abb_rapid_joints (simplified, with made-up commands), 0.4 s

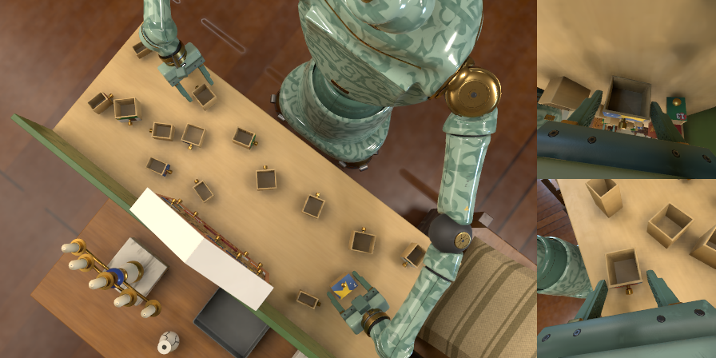R joints 88 86 -104 118 121 -51 -48, 392 -306 37, 12 55 -82, 98 -21 0, 64. L joints 74 37 -59 33 149 -120 108, 573 335 35, -16 -69 -71, 97 -24 1, 76. Torso joints 254. Base. Camera 569 84 1335, -8 -6 -100, -62 79 0
T_ROB_R: MoveAbsJ [87.6,85.7,-104.5,118.2,121.1,-50.8,-48.0], v10, fine, tool0;
T_ROB_R: g_MoveTo 64.3;
T_ROB_L: MoveAbsJ [74.4,37.4,-59.0,33.0,149.4,-119.9,107.6], v10, fine, tool0;
T_ROB_L: g_MoveTo 76.2;
Set_torso [253.8];
Set_base [0.0,0.0,0.0];

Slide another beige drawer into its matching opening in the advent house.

T_ROB_R: MoveAbsJ [87.3,85.3,-104.7,117.9,120.7,-50.2,-48.3], v10, fine, tool0;
T_ROB_L: MoveAbsJ [73.4,36.8,-55.9,32.7,147.3,-120.8,108.2], v40, fine, tool0;
Set_base [-0.1,0.0,0.0];
